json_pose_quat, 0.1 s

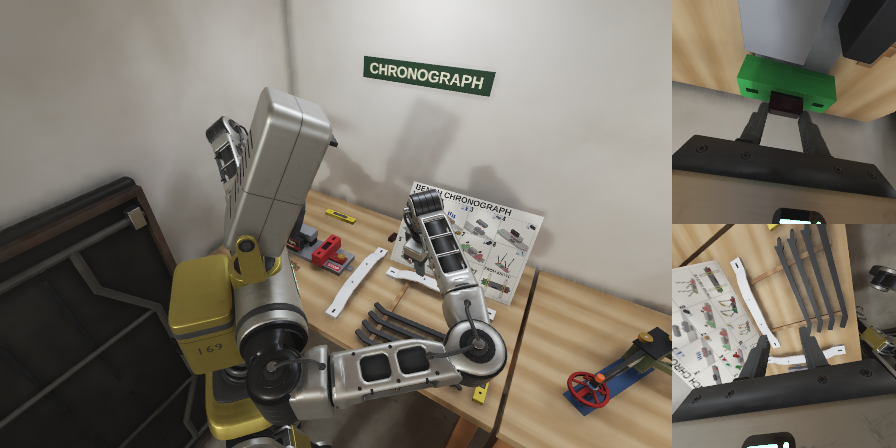R 441 18 292, 24 12 -96, -82 -50 -27, 42. L 111 611 97, -37 44 -82, -76 -65 0, 43. Base. Camera 63 -502 886, 22 76 -61, 96 -28 -1
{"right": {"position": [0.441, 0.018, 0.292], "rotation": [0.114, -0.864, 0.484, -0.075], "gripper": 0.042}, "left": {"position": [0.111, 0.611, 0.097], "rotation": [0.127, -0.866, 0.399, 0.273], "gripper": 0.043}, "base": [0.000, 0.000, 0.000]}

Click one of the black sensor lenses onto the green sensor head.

{"left": {"position": [0.111, 0.611, 0.092], "rotation": [0.127, -0.866, 0.399, 0.274], "gripper": 0.033}}
